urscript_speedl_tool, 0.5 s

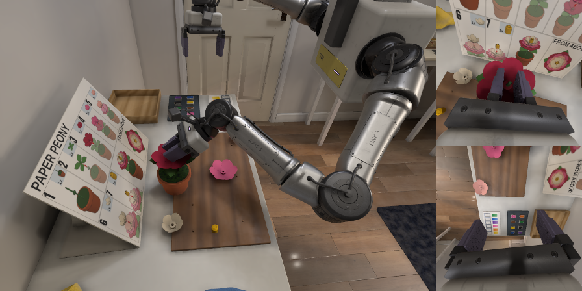R -35 285 722, -2 98 -20, -95 -8 -30, 94. L -111 463 469, -79 58 -20, -25 0 97, 22. Camera 1441, 3 68 73, 100 -4 0

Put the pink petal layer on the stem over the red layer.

speedl(in_tool([0.000, 0.000, 0.000, 0.00, 0.00, 0.00]), a=5) # right
rq_move(0) # right
speedl(in_tool([-0.004, 0.000, -0.072, 0.00, 0.00, 0.00]), a=5) # left
rq_move(196) # left
